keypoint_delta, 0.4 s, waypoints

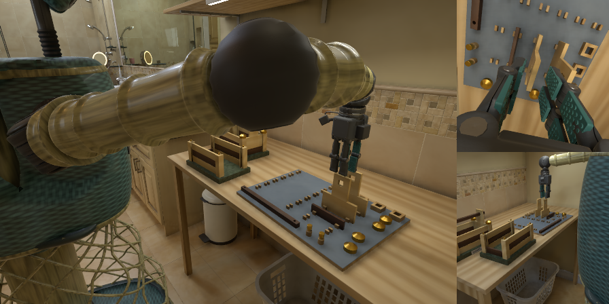R 323 313 672, 0 100 0, 84 0 54, 30. Base. Camera 491, -1 36 93, 100 3 0

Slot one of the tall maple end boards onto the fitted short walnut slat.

R502546499 B500500500
